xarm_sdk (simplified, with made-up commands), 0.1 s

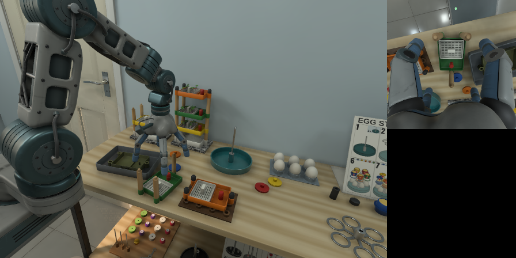R 346 -258 136, 0 0 -100, 82 57 0, 160, tips 0 -91 157, 91 0 158, 0 91 158, -91 0 158. Base. Camera -196 -565 529, 85 30 -42, 35 -93 4
arm.set_servo_cartesian([345.8, -258.0, 135.9, 179.8, 0.1, 124.5])
arm.set_gripper_position(850)
arm.move_thumb(0.0, -91.2, 157.4)
arm.move_index(90.9, 0.0, 157.6)
arm.move_middle(0.0, 91.1, 157.9)
arm.move_ring(-90.8, 0.0, 157.5)
base.move(0.0, 0.0, 0.0)

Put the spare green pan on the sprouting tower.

arm.set_servo_cartesian([345.8, -258.1, 126.8, 179.8, 0.2, 124.6])
arm.move_thumb(0.0, -91.5, 157.3)
arm.move_index(90.7, 0.0, 157.7)
arm.move_middle(0.0, 91.0, 158.1)
arm.move_ring(-91.0, 0.0, 157.6)
